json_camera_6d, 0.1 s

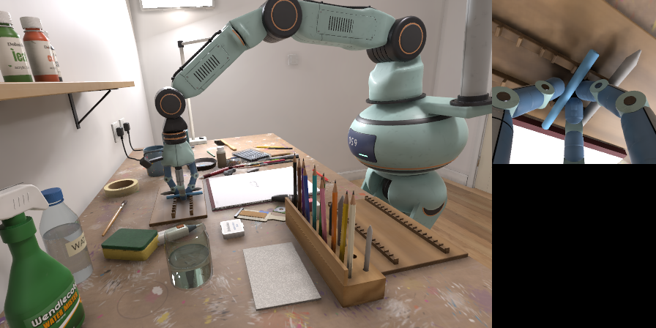R -178 80 778, 5 93 35, -20 -33 92, 12, tips 0 -19 147, 10 5 147, -10 6 147. Base. Camera 328, -7 -95 -30
{"arm": {"position": [-0.178, 0.080, 0.778], "rotation": [-0.978, 0.121, -0.170, -0.202, -0.334, 0.921], "gripper": 0.012, "thumb": [0.000, -0.019, 0.147], "index": [0.010, 0.005, 0.147], "middle": [-0.010, 0.006, 0.147]}, "base": [0.000, 0.000, 0.000]}

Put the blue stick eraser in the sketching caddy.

{"arm": {"position": [-0.178, 0.080, 0.778], "rotation": [-0.978, 0.121, -0.170, -0.202, -0.334, 0.921], "gripper": 0.000, "thumb": [0.000, -0.011, 0.146], "index": [0.006, 0.004, 0.146], "middle": [-0.005, 0.003, 0.146]}, "base": [0.000, 0.000, 0.000]}
